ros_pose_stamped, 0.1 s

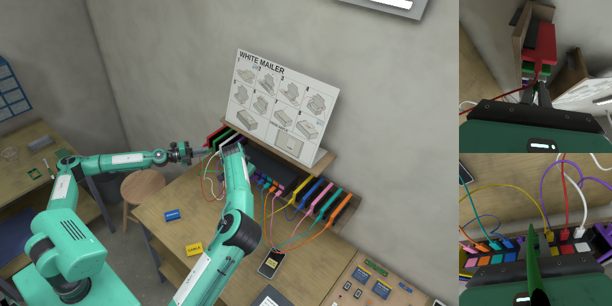R 777 23 274, 45 0 -89, 0 100 0, 15. L 759 262 272, 82 -57 0, -1 0 100, 11. Base. Camera 72 -541 1256, 52 50 -69, 69 -73 -1
right_pose: {position: {x: 0.7768, y: 0.0235, z: 0.2736}, orientation: {x: -0.003, y: 0.973, z: -0.002, w: 0.232}}
right_gripper: {position: 0.0147}
left_pose: {position: {x: 0.7588, y: 0.2617, z: 0.2716}, orientation: {x: 0.626, y: 0.326, z: 0.331, w: 0.626}}
left_gripper: {position: 0.0112}
base: {forward: 0.0000, left: 0.0000, turn_left: 0.000}

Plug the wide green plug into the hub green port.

right_pose: {position: {x: 0.7839, y: 0.0236, z: 0.2713}, orientation: {x: -0.004, y: 0.971, z: 0.001, w: 0.241}}
right_gripper: {position: 0.0000}
left_pose: {position: {x: 0.7607, y: 0.2619, z: 0.2699}, orientation: {x: 0.626, y: 0.327, z: 0.331, w: 0.626}}
left_gripper: {position: 0.0000}
base: {forward: 0.0003, left: 0.0001, turn_left: 0.000}
